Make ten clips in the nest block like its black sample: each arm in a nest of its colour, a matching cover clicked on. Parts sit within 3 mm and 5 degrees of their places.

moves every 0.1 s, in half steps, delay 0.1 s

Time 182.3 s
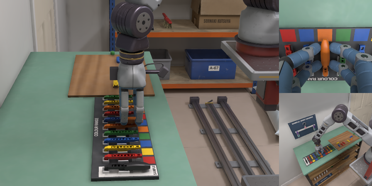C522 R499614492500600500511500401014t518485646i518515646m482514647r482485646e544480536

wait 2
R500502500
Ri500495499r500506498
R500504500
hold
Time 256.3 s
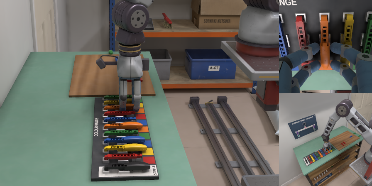C522 R496618521500600500491500600018t519483646i518516646m482517647r482483646e538475550

hold
R500498500i500502501
R500492500
R498480501500500496500i500502501
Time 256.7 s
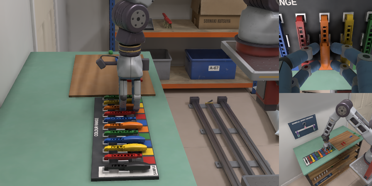C522 R496618521500600500491500600018t519483646i518517646m482517647r482483646e538475550

R498472501500500491500i500501500m500502500
R497478499501500493500t500499500
Rr500499500
hold
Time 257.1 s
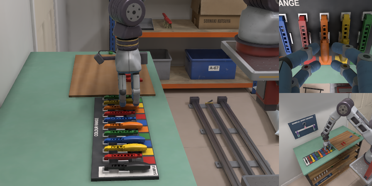C522 R496613521504600500491500600020t519483646i518519647m482518647r482483646e539473551

hold
Rt500501500i500498500m500498500r500501500
Rt500505500i500495500m500495500r500504500
Ri500495500m500495500
Rt500505500i500495500m500495500r500504500
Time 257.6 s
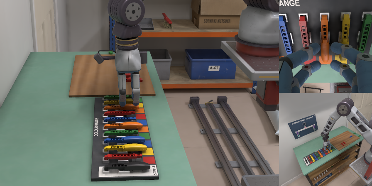C522 R496613521504600500491500600015t519485646i518516647m482516647r482484646e539473551

Rt500505500i500495500m500495500r500504500
Rt500505500i500495500m500495500r500504500
Rt500505500i500494500m500494500r500504500
Rt500505500i500494500m500494500r500504500
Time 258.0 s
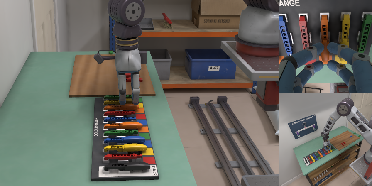C522 R496613521504600500491500600003t519491646i518510647m482510647r482489646e539473551

Ri500495499r500504500
R500506500i500496499r500504500
R501516502r500505500
R501534502t499504499i500494498m500494498r500504499
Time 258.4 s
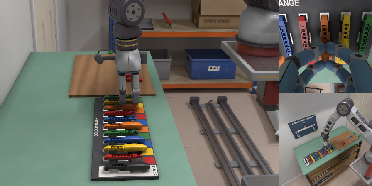C522 R496614521504600500491500600000t519494647i518507647m482506647r482492647e539473551

R501548502t500507497i500489495m500490495r500508496
R504548503m500490496
R504546503t500507497
hold
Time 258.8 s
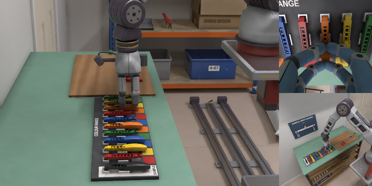C522 R496615521503600500490501600000t518494647i518509647m482504645r482493645e538474551

R504542503
R504516503
R501490502
R501484502
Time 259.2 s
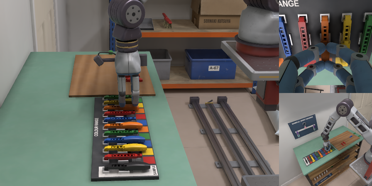C522 R496615521504600500491500600000t518493647i518509647m482504646r482492646e538474551

hold
Rt500507497i500489495m500491496r500509496
Rt500508497i500488495m500489495r500511496
R501498502500498500500t500508496i500487494r500511495
R499490507500492500500t500503498i500493497m500495497r500506497
R498480519500484500500t500494499i500504499m500506499r500497499
